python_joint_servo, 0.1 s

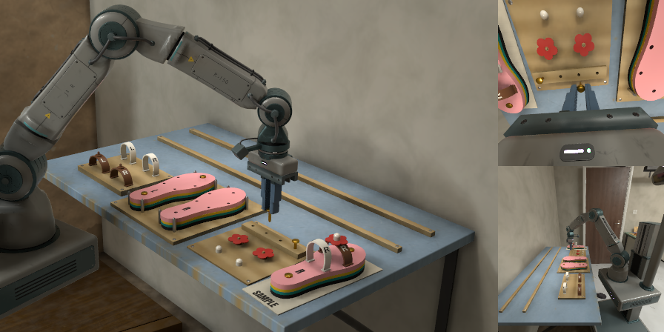R joints 53 32 -2 89 1 60 -43, 380 -451 76, 0 0 -100, 22 98 0, 15. Torso joints 393. Base. Camera -775 -1236 719, 75 55 -37, 60 -80 3
arm.servo_j([0.925, 0.559, -0.040, 1.547, 0.025, 1.040, -0.752])
arm.gripper.move(0.015)
torso.move(0.393)
base.move(0.000, 0.000, 0.000)

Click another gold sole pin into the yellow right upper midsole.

arm.servo_j([0.848, 0.492, -0.031, 1.635, 0.018, 1.019, -0.673])
arm.gripper.move(0.000)
